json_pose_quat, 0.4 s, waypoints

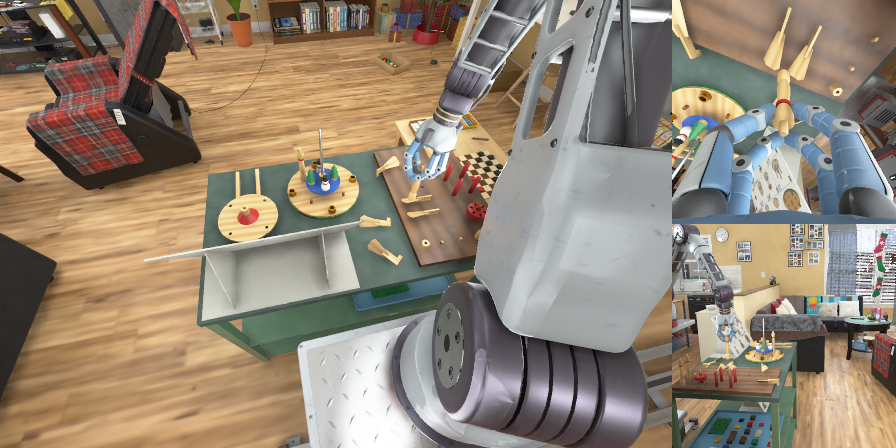R 687 -154 191, -10 24 -97, -92 -39 0, 13, tips 18 -15 146, 18 15 146, -18 5 146, -18 -5 146. Base. Camera 230 174 703, 55 -13 -82, -22 -98 0
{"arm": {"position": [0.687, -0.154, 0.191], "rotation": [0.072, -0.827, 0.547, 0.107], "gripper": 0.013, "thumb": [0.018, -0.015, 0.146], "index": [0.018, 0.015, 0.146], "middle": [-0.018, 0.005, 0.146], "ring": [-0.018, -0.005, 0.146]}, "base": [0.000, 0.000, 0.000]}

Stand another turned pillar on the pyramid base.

{"arm": {"position": [0.774, -0.078, 0.195], "rotation": [0.037, -0.954, 0.269, 0.125], "gripper": 0.001, "thumb": [0.018, -0.004, 0.142], "index": [0.018, 0.000, 0.140], "middle": [-0.018, -0.010, 0.139], "ring": [-0.018, 0.010, 0.139]}}
